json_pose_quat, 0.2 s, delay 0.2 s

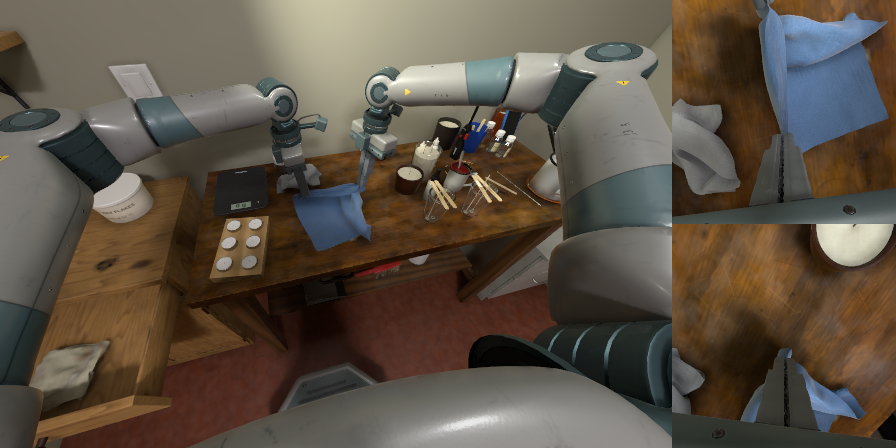R 636 -235 226, -1 10 -99, -93 -36 -3, 2. L 635 -55 225, -1 -12 -99, -100 0 1, 2. Base. Head -14 50. Camera 131 -21 677, 61 -16 -77, -25 -97 0
{"right": {"position": [0.636, -0.235, 0.226], "rotation": [0.041, -0.825, 0.562, 0.033], "gripper": 0.002}, "left": {"position": [0.635, -0.055, 0.225], "rotation": [0.045, 0.705, -0.707, 0.041], "gripper": 0.002}, "base": [0.000, 0.000, 0.000], "head": [-0.251, 0.878]}

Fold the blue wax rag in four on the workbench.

{"right": {"position": [0.677, -0.234, 0.176], "rotation": [0.040, -0.820, 0.570, 0.027], "gripper": 0.000}, "left": {"position": [0.677, -0.054, 0.175], "rotation": [0.041, 0.705, -0.707, 0.039], "gripper": 0.000}, "head": [-0.251, 0.877]}
